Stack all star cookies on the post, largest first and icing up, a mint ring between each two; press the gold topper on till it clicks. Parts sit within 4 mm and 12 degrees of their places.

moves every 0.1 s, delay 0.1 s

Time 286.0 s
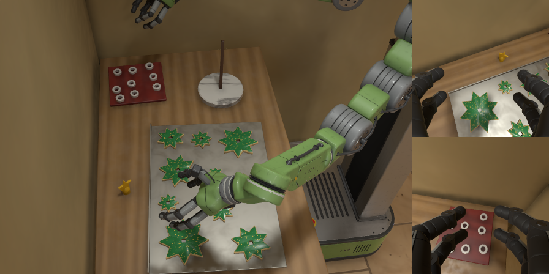C551 R451727562428564475467500595038t518473647i518527647m482527647r482473647e573700576 L487729394428564525533500594100t518558647i518443647m482443647r482557647e586708430

hold
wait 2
L501498501
R502498501 L502497502
hold
hold
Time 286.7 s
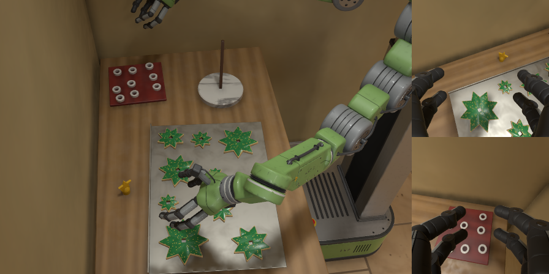C551 R451727562427564475468500595038t518473647i518527647m482527647r482473647e573700576 L487728394428564525533500594100t518558647i518443647m482443647r482557647e587708430

hold
R501501501 L501501501
R501506501e498506500 L501506501e499506500
R501513501e498514500 L501512502e499513500
R501520501e498521500 L501518502e499520500
R501524501e498524500 L501523501e499523500
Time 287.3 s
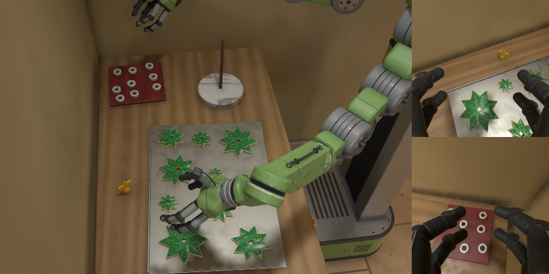C551 R451733562427564475468500595038t518473647i518527647m482527647r482473647e573706576 L487734394428564525533500594100t518558647i518443647m482443647r482557647e587714430

R501528501e499525500 L501528501e500524501
R501525501e499523500 L501525501e499522501
R502522501e498521500 L501521501e499521500
R502520501e498521500 L501519501e499521500
R502520501e498521500 L501519501e499521500
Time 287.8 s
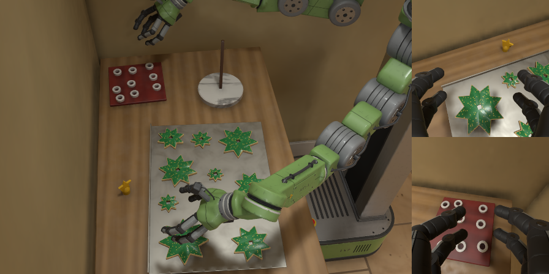C551 R451745562427564475468500595038t518473647i518527647m482527647r482473647e574716576 L487747394428564525533500594100t518558647i518443647m482443647r482557647e587724430

R501520501e498521500 L501519501e499521500
R501522501e498522500 L501521501e499521500
R501521501e498521500 L501520501e499521500
R501518501e498520500 L501517501e499520500
R501512501e497516500 L501511501e498516499
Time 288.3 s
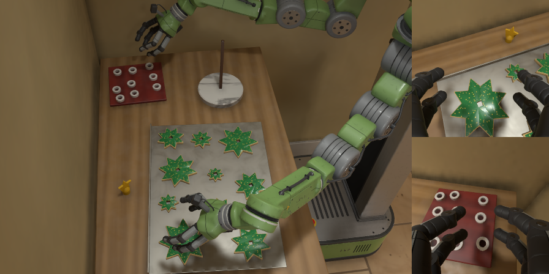C551 R451758562427564475468500595038t518473647i518527647m482527647r482473647e574731576 L487760394428564525533500594100t518558647i518443647m482443647r482557647e587739430

R501505501e497508500 L501505501
hold
hold
hold
hold
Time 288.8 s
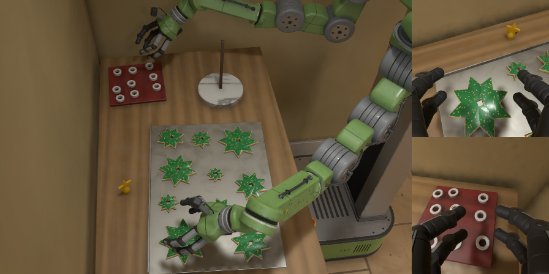C551 R451759562427564475468500595038t518473647i518527647m482527647r482473647e573733576 L487761394428564525533500594100t518558647i518443647m482443647r482557647e586741430

L501506502
L500513502
L500521502
L500525502
L500522502
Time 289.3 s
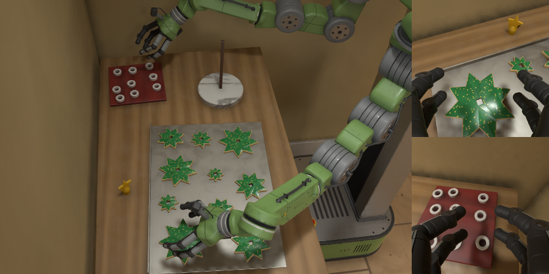C551 R451760562427564475468500595038t518473647i518527647m482527647r482473647e573733576 L487768394428564525533500594100t518558647i518443647m482443647r482557647e587743431

L501515502
L501512501
L501512501
L501508501
L502504501
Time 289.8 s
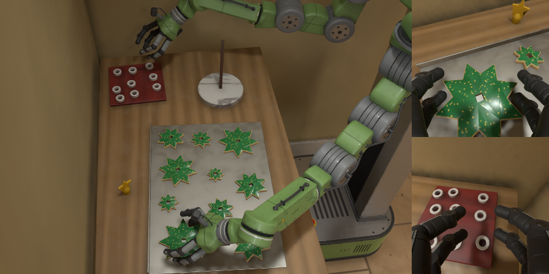C551 R451760562427564475468500595038t518473647i518527647m482527647r482473647e573733576 L487777394428564525533500594100t518558647i518443647m482443647r482557647e588747432

hold
L501502501
Lt500492500i500505500m500505500r500495500
Lt500487500i500511500m500511500r500489500
Li500512500m500512500r500488500
Lt500501500i500502500m500504501r500496501
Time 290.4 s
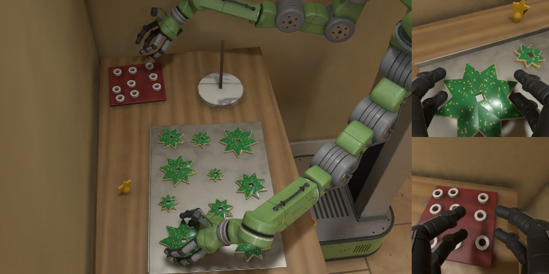C551 R451760562427564475468500595038t518473647i518527647m482527647r482473647e573733576 L487777394427564525533500594087t518551647i518448647m482446646r482555646e588747432

Lt500501500i500502500m500505501r500495501
Lt500501500
Lt500497500i500504500m500507500r500493500
hold
hold
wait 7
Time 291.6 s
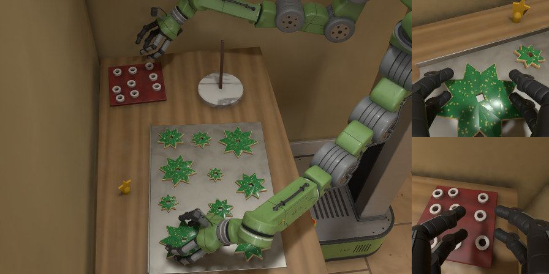C551 R451760562427564475468500595038t518473647i518527647m482527647r482473647e573733576 L487777394427564525533500594075t518546647i518456647m482449647r482551646e588747432

hold
hold
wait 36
L501499501
L501494501
L502484503
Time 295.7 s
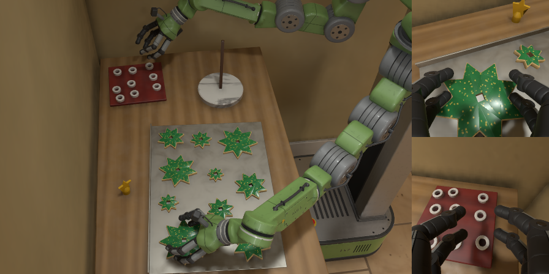C551 R451760562427564475468500595038t518473647i518527647m482527647r482473647e573733576 L487777394428564525533500594075t518546647i518456647m482449647r482551646e588747432

L502472507
L504466518m500506500
L507465532500501500500
L508467542500502500500
L509470546500502500500
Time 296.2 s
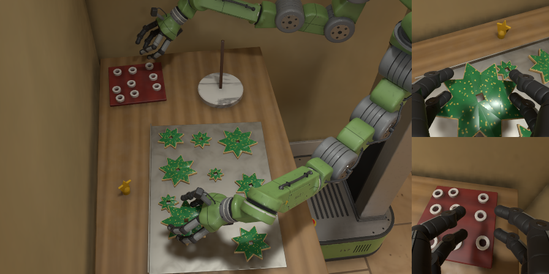C551 R451759562427564475468500595038t518473647i518527647m482527647r482473647e573733576 L489762404428564525533500594075t518546647i518456647m482450647r482551646e589746435

L509473549500502500500
L510475549500502500500
L510476549501503500500
L510476550
L510477550
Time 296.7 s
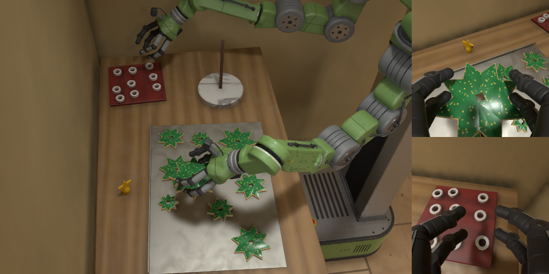C551 R451760562427564475468500595038t518473647i518527647m482527647r482473647e573733576 L494747433428564527536500593075t518546647i518456647m482450647r482551646e594749450

L510477550500502500500e502500519
L510477550500503500500e499498518
L509478550e499497518
L509479549501502499500e498497518
L510479550501503499500e498496518
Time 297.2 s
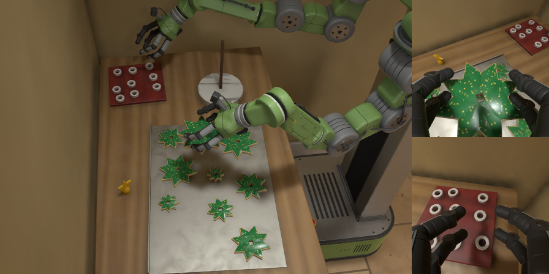C551 R451760562427564475468500595038t518473647i518527647m482527647r482473647e573733576 L499735460429564529538500592075t518546647i518456647m482450647r482551646e595749461

Re499500500 L511479550e500493519
L511479550500502500500
L511480550500502500500
L510481550500502500500
L510482550501502500500
